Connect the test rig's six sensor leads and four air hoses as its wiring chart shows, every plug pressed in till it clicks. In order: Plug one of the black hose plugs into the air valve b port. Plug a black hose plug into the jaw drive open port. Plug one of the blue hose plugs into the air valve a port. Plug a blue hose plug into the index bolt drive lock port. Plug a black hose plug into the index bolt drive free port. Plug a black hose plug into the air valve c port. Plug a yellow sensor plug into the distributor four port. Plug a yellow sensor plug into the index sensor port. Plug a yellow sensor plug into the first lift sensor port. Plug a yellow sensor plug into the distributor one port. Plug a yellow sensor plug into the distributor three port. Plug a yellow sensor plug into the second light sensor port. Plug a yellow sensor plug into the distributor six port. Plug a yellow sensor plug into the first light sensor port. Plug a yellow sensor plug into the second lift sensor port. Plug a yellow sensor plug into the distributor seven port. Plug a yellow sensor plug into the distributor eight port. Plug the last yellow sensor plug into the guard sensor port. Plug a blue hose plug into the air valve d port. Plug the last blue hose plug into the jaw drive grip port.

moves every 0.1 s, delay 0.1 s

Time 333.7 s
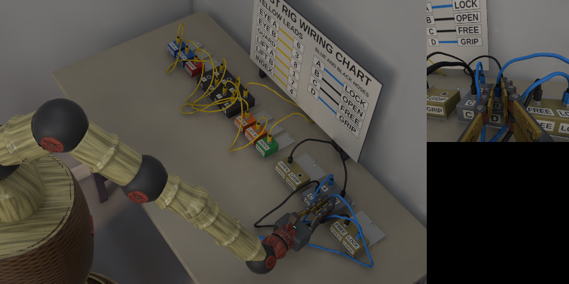C551 R580859485573510568569497427013e457777449

R498497501
R499496501
hold
hold
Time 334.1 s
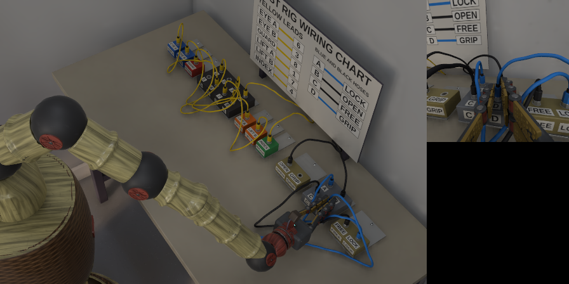C551 R580859485573513568568497427013e457774449

hold
R498496500500501500512
hold
hold
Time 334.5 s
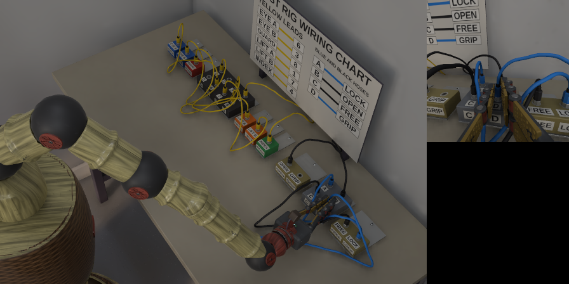C551 R580859485573513567568497426013e457774449

hold
hold
hold
hold
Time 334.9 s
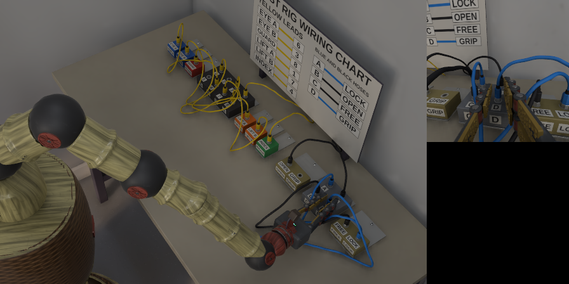C551 R579858485573513567568497426025e456773449

hold
R495498496
R486495488
R476489479
